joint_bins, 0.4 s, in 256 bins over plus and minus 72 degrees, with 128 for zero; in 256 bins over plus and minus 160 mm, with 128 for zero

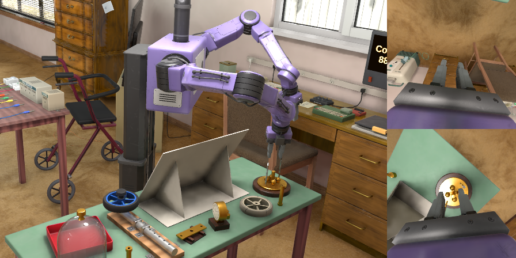R joints 96 24 61 96 86 59 -51, 466 -15 147, -4 25 -97, 98 18 1, 34. L joints 125 35 38 106 73 71 -88, 528 244 231, 20 23 -95, -76 64 0, 26. Torso joints 832. Base. Camera 408 -1773 884, -15 92 -35, 98 18 6

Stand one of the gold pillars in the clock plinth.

137 138 119 131 124 137 122 93 128 128 128 128 128 128 128 71 128 128 128 128
